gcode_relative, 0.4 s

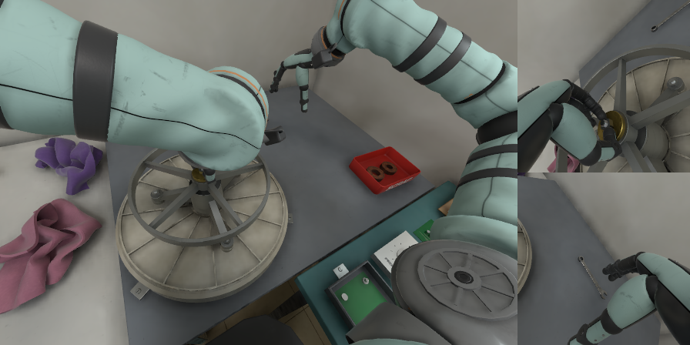R 511 -335 207, -1 0 -100, 99 17 -1, 81, tips 13 -11 103, 20 89 104, 6 89 105. L 423 -97 150, 0 0 -100, -98 -19 0, 5, tips 14 -26 91, 15 -52 91, 6 -36 62. Base. Head -30 38. Camera 180 -46 434, 53 -39 -75, -48 -87 11

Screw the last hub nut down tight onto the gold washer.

T1 G91 G1 X0.7 Y0.7 Z-0.2
T2 G91 G1 X1.1 Y0.1 Z-0.1 A0.0 B0.0 C-5.5 S1.6
T2 M100 (thumb) 0.9 -0.9 -1.8
T2 M100 (index) 1.5 3.1 -1.4
